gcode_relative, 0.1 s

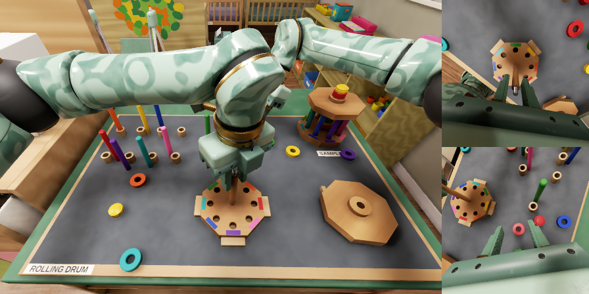R 596 -66 117, -24 43 -87, 87 49 0, 51. L 406 -25 128, 0 0 -100, 53 -85 0, 26. Base. Head 0 46. Camera 197 0 440, 69 0 -73, 0 -100 0

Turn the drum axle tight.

T2 G91 G1 X-0.9 Y0.9 Z-0.8 A0.0 B0.1 C12.1 S25.8
